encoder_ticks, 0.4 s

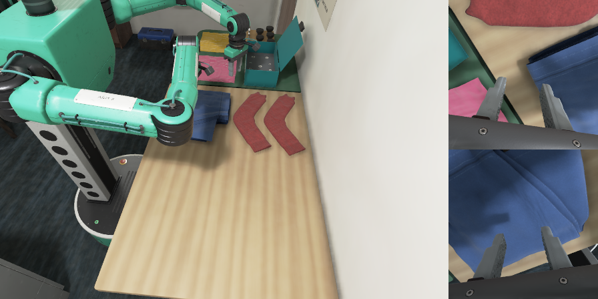R joints 84 4 -89 102 -96 91 -67, 441 112 154, 0 0 -100, -26 -97 0, 46. L joints 87 52 -90 98 88 -88 11, 607 301 158, 0 0 -100, -58 -82 1, 44. Torso joints 638. Base. Camera 634 -698 804, -4 63 -77, 100 9 3
3005,2093,1031,3209,959,3089,1286,46,3039,2640,1021,3165,3049,1052,2170,44,638,0,0,2048

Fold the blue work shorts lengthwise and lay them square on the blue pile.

3006,2093,1031,3212,958,3089,1289,46,3040,2642,1022,3169,3048,1052,2173,44,638,83,2,2047
